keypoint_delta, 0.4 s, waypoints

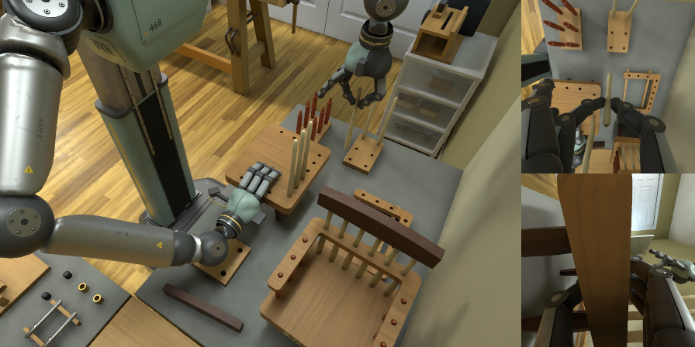R 20 690 527, 55 -1 84, -2 -100 0, 20, tips 0 -19 145, 23 18 146, 0 18 146, -23 18 146. L 220 526 618, 0 100 1, 83 0 -56, 3, tips 0 11 144, 23 -81 144, 0 -10 145, -23 -81 144. Base. Camera 823, 0 79 61, 100 0 0

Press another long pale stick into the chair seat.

R498505500499488499500517500t500526488i500478490m500481492r500478490 L410430441496500501504500495t500487494i500500500m500520490r500500500 B500501500
